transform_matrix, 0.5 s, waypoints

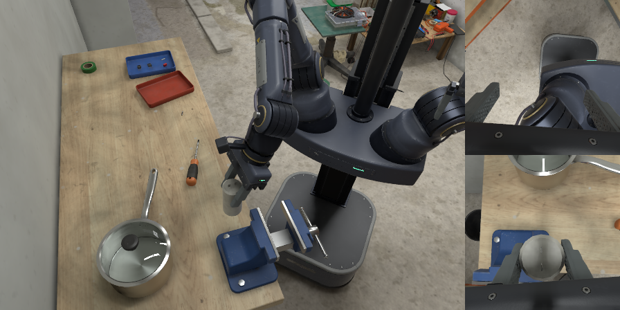R 546 -195 1022, 33 -27 -90, -63 -77 0, 47. L 187 232 1139, 0 0 -100, 0 -100 0, 110. Camera 953 21 1691, -58 -30 -76, -47 88 0
right matrix: 0.700 -0.634 0.328 0.546 -0.572 -0.773 -0.275 -0.195 0.428 0.005 -0.904 1.022; gripper: 0.047
left matrix: 1.000 0.000 -0.002 0.187 0.000 -1.000 0.001 0.232 -0.002 -0.001 -1.000 1.139; gripper: 0.110

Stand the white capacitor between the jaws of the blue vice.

right matrix: 0.715 -0.613 0.335 0.525 -0.553 -0.790 -0.264 -0.069 0.427 0.003 -0.904 1.015; gripper: 0.038
left matrix: 1.000 0.000 -0.001 0.187 0.000 -1.000 0.000 0.233 -0.001 0.000 -1.000 1.139
